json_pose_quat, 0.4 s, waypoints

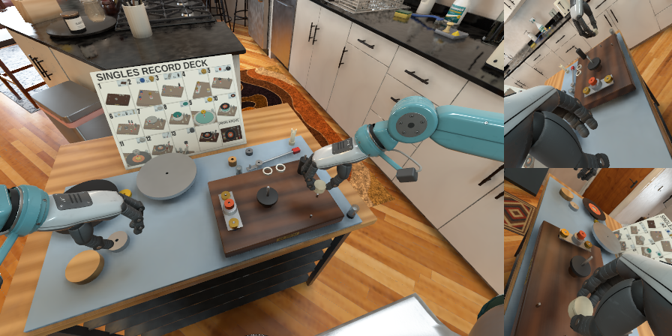R 397 -280 138, 0 0 -100, 51 86 0, 20, tips 15 31 124, 24 67 125, 6 66 125. L 387 151 173, 1 0 -100, -42 91 0, 34, tips 15 -22 124, 24 -71 125, 6 -71 125. Base. Head -18 49. Camera 143 -24 561, 63 -20 -75, -30 -95 0
{"right": {"position": [0.397, -0.280, 0.138], "rotation": [0.001, 0.265, 0.964, -0.002], "gripper": 0.020, "thumb": [0.015, 0.031, 0.124], "index": [0.024, 0.067, 0.125], "middle": [0.006, 0.066, 0.125]}, "left": {"position": [0.387, 0.151, 0.173], "rotation": [0.004, -0.217, 0.976, 0.001], "gripper": 0.034, "thumb": [0.015, -0.022, 0.124], "index": [0.024, -0.071, 0.125], "middle": [0.006, -0.071, 0.125]}, "base": [0.000, 0.000, 0.000], "head": [-0.310, 0.848]}

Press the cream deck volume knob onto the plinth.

{"right": {"position": [0.367, -0.256, 0.098], "rotation": [0.000, 0.179, 0.984, 0.001], "gripper": 0.006, "thumb": [0.019, 0.064, 0.109], "index": [0.021, 0.048, 0.119], "middle": [0.005, 0.050, 0.117]}, "left": {"index": [0.024, -0.072, 0.125]}, "base": [0.000, 0.001, 0.000], "head": [-0.301, 0.846]}
